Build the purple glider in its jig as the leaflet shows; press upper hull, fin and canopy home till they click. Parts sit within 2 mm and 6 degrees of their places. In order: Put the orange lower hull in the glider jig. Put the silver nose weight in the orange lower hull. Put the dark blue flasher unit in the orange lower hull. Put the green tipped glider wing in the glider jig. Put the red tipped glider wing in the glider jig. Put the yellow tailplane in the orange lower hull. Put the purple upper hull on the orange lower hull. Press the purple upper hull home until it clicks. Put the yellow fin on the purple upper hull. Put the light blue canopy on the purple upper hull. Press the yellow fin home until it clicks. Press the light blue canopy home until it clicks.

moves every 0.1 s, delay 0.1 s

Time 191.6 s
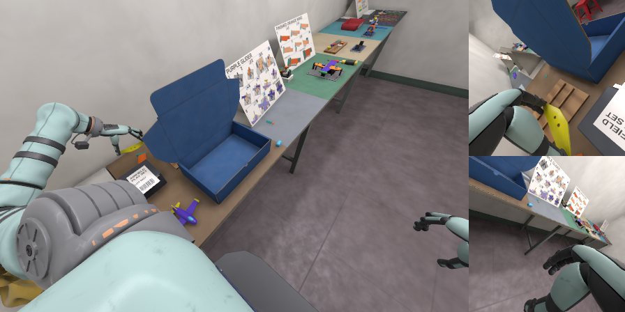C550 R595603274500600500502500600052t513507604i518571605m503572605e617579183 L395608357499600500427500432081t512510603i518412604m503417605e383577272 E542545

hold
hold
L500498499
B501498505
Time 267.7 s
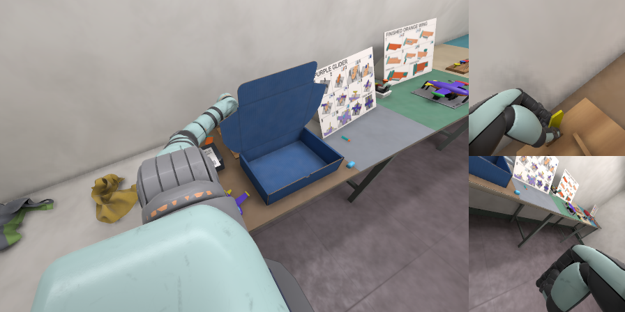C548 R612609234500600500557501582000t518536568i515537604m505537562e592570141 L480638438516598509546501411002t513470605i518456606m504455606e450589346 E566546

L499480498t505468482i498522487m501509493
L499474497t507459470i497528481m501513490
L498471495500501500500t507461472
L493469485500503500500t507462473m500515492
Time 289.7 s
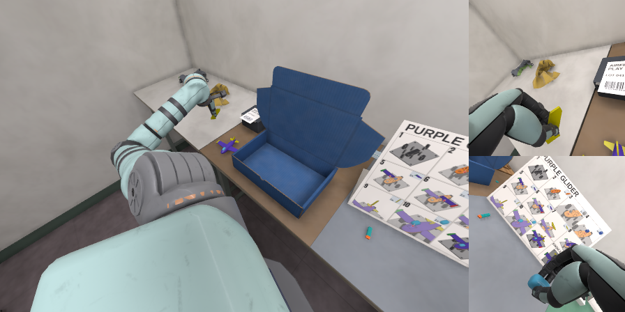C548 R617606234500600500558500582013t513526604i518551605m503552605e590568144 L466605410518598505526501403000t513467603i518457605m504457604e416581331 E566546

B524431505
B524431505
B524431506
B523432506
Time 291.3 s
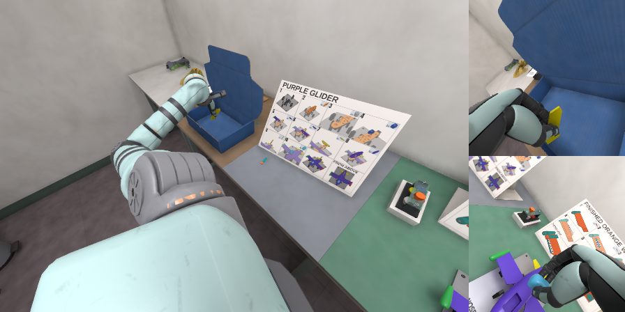C548 R617606234500600500558500582013t513526604i518551605m503552605e591568144 L466605410518598506526501403000t513467603i518457605m504457604e417581330 E566546

B510473502
B508477501
B506482501
B504488501
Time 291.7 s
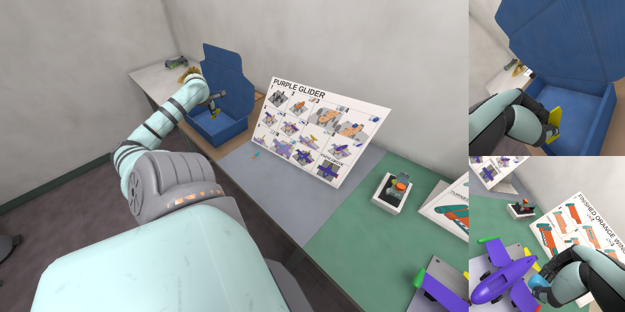C548 R617606234500600500558500582013t513526604i518551605m503552605e592568143 L466605410517598506526501403000t513467603i518457605m504457604e417581329 E566546

B502493501
hold
B501497500
B502492501
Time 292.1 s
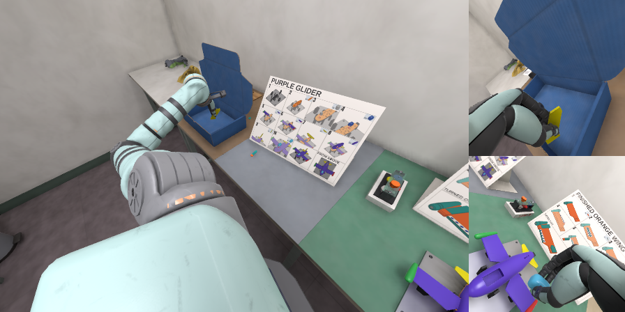C548 R617606234500600500558500582013t513526604i518551605m503552605e593568142 L466605410518598506526501403000t513467603i518457605m504457604e418581328 E566546

B503487501
B504482501
B505476501
Rt503515495i499488495 B506471502
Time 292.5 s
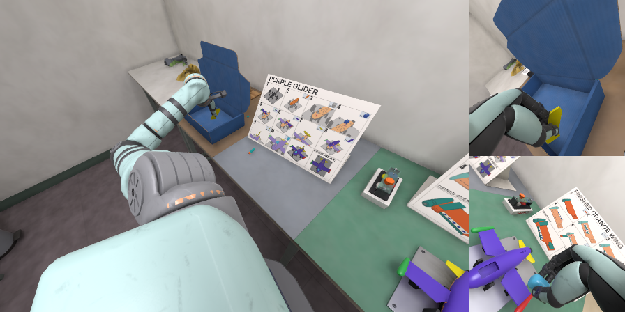C548 R618606234500600500558500582013t513526604i518551605m503552605e592568142 L467605409518598505526501403000t513467603i518457605m504457604e418580328 E566546

B507466503
B508462503
B509458503
B510454503
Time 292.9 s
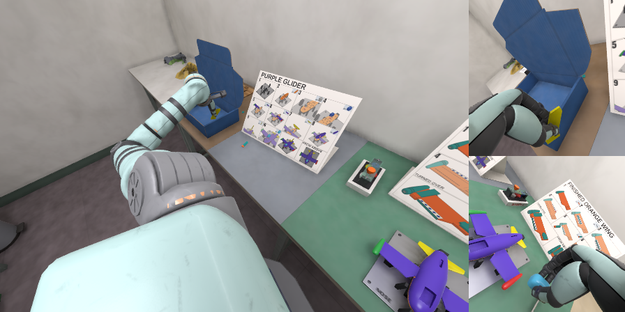C548 R618606234500600500558500582013t514526604i518551605m503552605e592568143 L467605409518598505526501403000t513467603i518457605m504457604e418581329 E566546

B511449503
B512445504
B513443504
Lt505465477i496532476m500513491 B513440504
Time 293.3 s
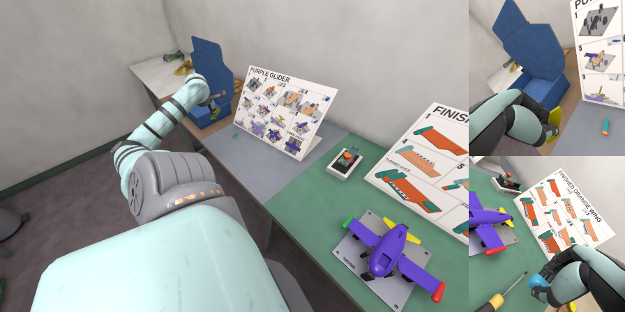C548 R617606234500600500558500582013t514526604i518551605m503552605e591568144 L467605409518598505526501403000t513467603i518457605m504457604e417581330 E566546

B514437504
B514435505
B515432505
B515431505
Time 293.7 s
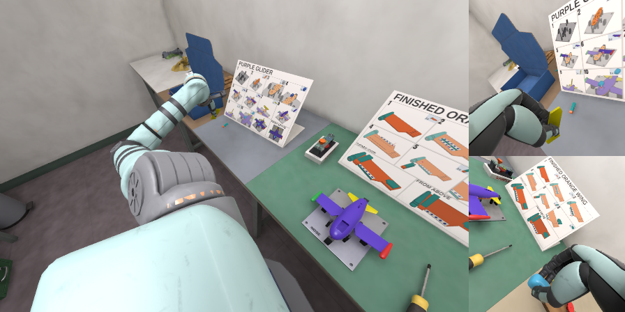C548 R617606234500600500558500582013t514526604i518551605m503552605e591568144 L466605409518598505526501403000t513467603i518458605m504457604e417581331 E566546

B515430505
B515429505
B516428505
Rt501515495 B516428505
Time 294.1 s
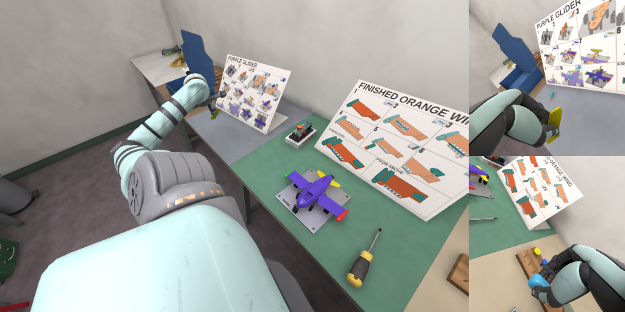C548 R617606234500600500558500582013t514526604i518551605m503552605e591568145 L466605410518598506526501403000t513467603i518458605m504457604e417581331 E566546

B516429505
B515430505
B515430505
B515432504
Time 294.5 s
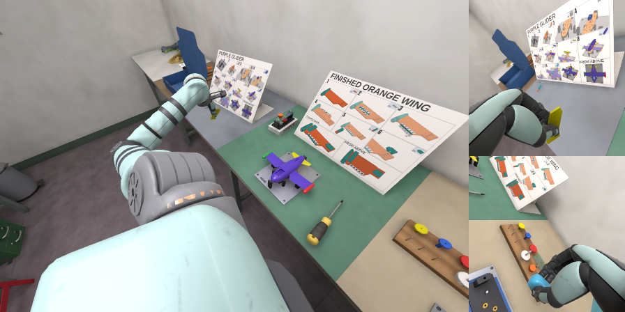C548 R617606234500600500558500582013t513526604i518551605m503552605e590568145 L466605410518598506526501403000t513467603i518458605m504457604e416581331 E566546

B514434504
B514436505
B514439505
B513442504
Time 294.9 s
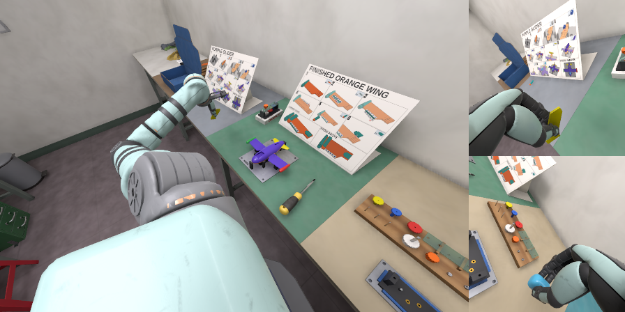C548 R617606234500600500558500582013t513526604i518551605m503552605e591568145 L466605410518598506526501403000t513467603i518458605m504457604e417581331 E566546

B512445503
B511449503
B510453503
B509456503
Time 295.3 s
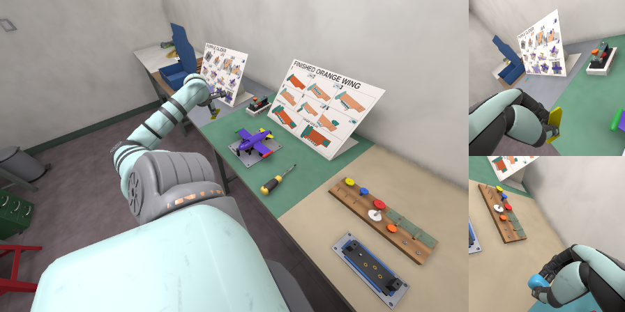C548 R617606234500600500558500582013t513526604i518551605m503552605e591568144 L466605410518598506526501403000t513467603i518458605m504457604e417581331 E566546

B508461503
B508465503
B507470502
B505475502
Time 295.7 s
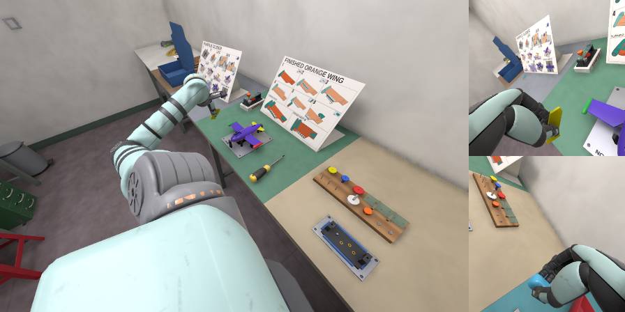C548 R617606234500600500558500582013t513526604i518551605m503552605e592568143 L466605410518598506526501403000t513467603i518458605m504457604e417581330 E566546

B504481501
B503486501
B502490501
hold
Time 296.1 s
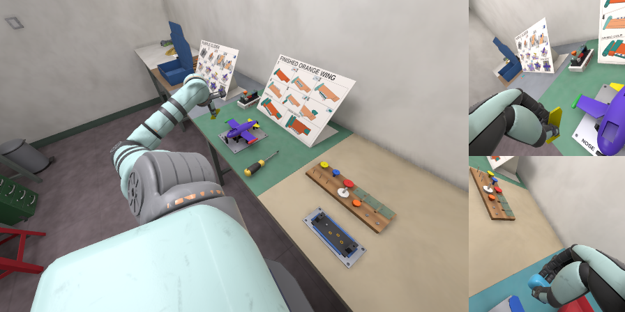C548 R617606234500600500558500582013t513526604i518551605m503552605e592568142 L466605410518598506526501403000t513467603i518458605m504457604e418581329 E566546

hold
hold
hold
hold
